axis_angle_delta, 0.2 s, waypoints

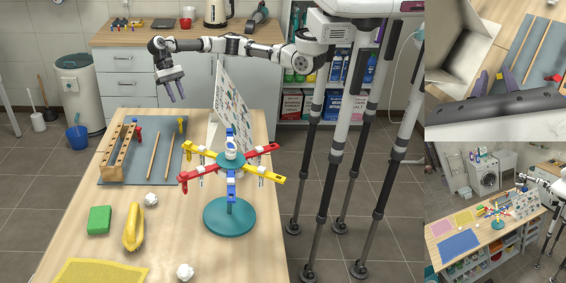R 761 36 1036, -33 52 -79, 85 53 -1, 33. Base. Camera 693 1379 1741, -4 -82 -57, -100 6 -1

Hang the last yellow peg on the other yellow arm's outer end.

position: 0.0 0.0 -4.2; rotation: -0.63 -0.57 -0.53 0.2
base: 0.0 0.0 0.0
